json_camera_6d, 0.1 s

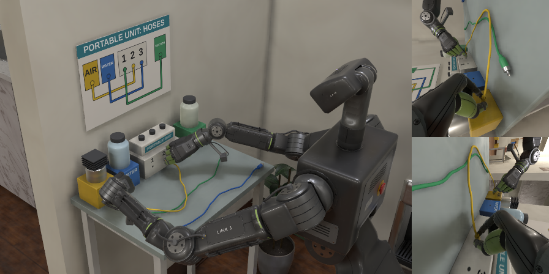R -134 87 1887, -60 32 73, -62 40 -68, 1, tips 16 36 124, 16 58 125, 6 45 63, -10 43 56, -22 42 51. L -307 193 1703, -59 31 74, -66 35 -67, 0, tips 16 -36 124, 16 -58 126, 6 -45 62, -10 -43 56, -22 -42 51. Base. Camera 1935, 1 -86 -51
{"right": {"position": [-0.134, 0.087, 1.887], "rotation": [0.508, 0.860, 0.048, -0.615, 0.401, -0.678], "gripper": 0.001, "thumb": [0.016, 0.036, 0.124], "index": [0.016, 0.058, 0.125], "middle": [0.006, 0.045, 0.063], "ring": [-0.010, 0.043, 0.056], "little": [-0.022, 0.042, 0.051]}, "left": {"position": [-0.307, 0.193, 1.703], "rotation": [0.469, 0.883, 0.004, -0.657, 0.352, -0.667], "gripper": 0.000, "thumb": [0.016, -0.036, 0.124], "index": [0.016, -0.058, 0.126], "middle": [0.006, -0.045, 0.062], "ring": [-0.010, -0.043, 0.056], "little": [-0.022, -0.042, 0.051]}, "base": [0.000, 0.000, 0.000]}

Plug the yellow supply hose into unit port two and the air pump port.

{"right": {"position": [-0.141, 0.083, 1.893], "rotation": [0.503, 0.863, 0.050, -0.619, 0.400, -0.676], "gripper": 0.000, "thumb": [0.017, 0.060, 0.115], "index": [0.020, 0.034, 0.115], "middle": [0.006, 0.045, 0.063], "ring": [-0.010, 0.043, 0.055], "little": [-0.021, 0.042, 0.051]}, "left": {"position": [-0.315, 0.190, 1.707], "rotation": [0.468, 0.884, 0.010, -0.654, 0.354, -0.669], "gripper": 0.000, "thumb": [0.016, -0.061, 0.114], "index": [0.021, -0.033, 0.115], "middle": [0.006, -0.045, 0.063], "ring": [-0.010, -0.043, 0.055], "little": [-0.021, -0.041, 0.051]}, "base": [0.000, 0.000, 0.000]}
